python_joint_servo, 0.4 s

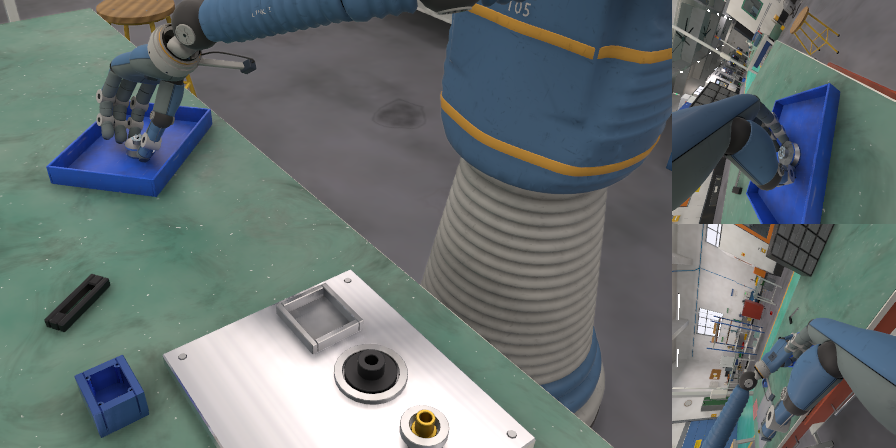R joints 150 38 -47 127 86 -78 -62, 487 -446 257, 36 93 4, 85 -31 -43, 154, tips 26 -17 196, 37 167 198, 7 168 200, -22 168 194. L joints 89 -17 64 44 -64 -26 -45, 775 -347 13, 40 -4 -92, -2 100 -5, 48, tips 26 -36 198, 37 -113 200, 7 -107 199, -22 -105 193. Torso joints 289. Camera 1078 784 628, -45 -67 -59, -83 56 1
right.servo_j([2.625, 0.656, -0.826, 2.222, 1.506, -1.354, -1.085])
right.gripper.move(0.154)
right.move_thumb(0.026, -0.017, 0.196)
right.move_index(0.037, 0.167, 0.198)
right.move_middle(0.007, 0.168, 0.200)
right.move_ring(-0.022, 0.168, 0.194)
left.servo_j([1.556, -0.291, 1.123, 0.762, -1.110, -0.460, -0.777])
left.gripper.move(0.048)
left.move_thumb(0.026, -0.036, 0.198)
left.move_index(0.037, -0.113, 0.200)
left.move_middle(0.007, -0.107, 0.199)
left.move_ring(-0.022, -0.105, 0.193)
torso.move(0.289)

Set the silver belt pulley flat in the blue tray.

right.servo_j([2.626, 0.655, -0.828, 2.223, 1.506, -1.354, -1.086])
left.servo_j([1.578, -0.291, 1.117, 0.773, -1.107, -0.471, -0.763])
left.gripper.move(0.079)
left.move_thumb(0.027, -0.020, 0.198)
left.move_index(0.038, -0.128, 0.200)
left.move_middle(0.007, -0.122, 0.199)
left.move_ring(-0.022, -0.123, 0.193)
